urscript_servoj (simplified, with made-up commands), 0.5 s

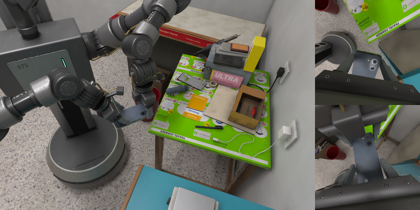R joints 100 -11 -79 92 -66 2 -75, 401 230 176, -1 55 -83, 100 3 0, 72. L joints -35 138 43 133 -61 24 82, 397 319 163, 0 0 -100, 100 4 0, 73. Torso joints 519. Camera 905 121 818, -58 29 -76, 44 90 1
right: servoj([1.7454, -0.1919, -1.3790, 1.5994, -1.1509, 0.0389, -1.3108])
right: rq_move(88)
left: servoj([-0.6065, 2.4005, 0.7418, 2.3165, -1.0569, 0.4254, 1.4336])
left: rq_move(87)
set_torso([0.519])

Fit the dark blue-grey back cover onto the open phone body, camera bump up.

right: servoj([1.7379, -0.1922, -1.3802, 1.6021, -1.1421, 0.0290, -1.3133])
right: rq_move(54)
left: servoj([-0.6058, 2.3997, 0.7422, 2.3170, -1.0560, 0.4259, 1.4332])
left: rq_move(93)
